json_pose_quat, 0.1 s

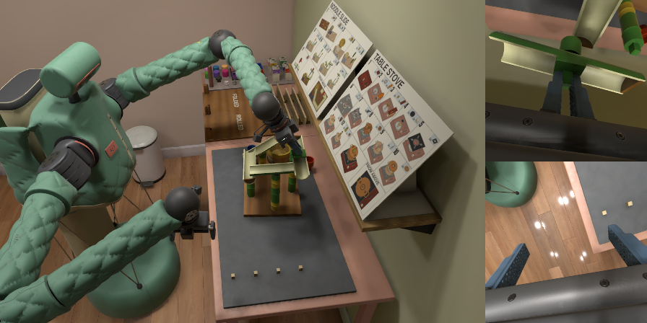R 544 -450 274, -4 27 -96, 100 4 -3, 110. L 867 -142 357, 53 4 -85, -8 100 0, 12. Camera 769 -1113 1155, -7 75 -66, 100 6 -4
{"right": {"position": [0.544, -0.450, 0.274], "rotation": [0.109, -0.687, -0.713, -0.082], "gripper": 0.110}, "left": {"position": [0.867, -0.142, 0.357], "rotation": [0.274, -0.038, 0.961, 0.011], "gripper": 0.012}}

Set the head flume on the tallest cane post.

{"left": {"position": [0.865, -0.088, 0.360], "rotation": [0.273, -0.033, 0.962, 0.008], "gripper": 0.000}}
